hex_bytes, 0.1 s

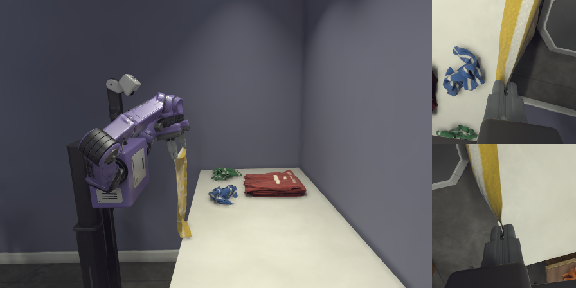R -177 277 1108, 16 99 0, 99 -16 -2, 2. L -171 297 1375, 16 99 0, -99 16 3, 2. Base. Camera 1456, -1 21 98, 100 3 0

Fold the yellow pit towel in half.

7FF87986082D7F77F9FFF7FF78685E7DA7FC801FA5800800800
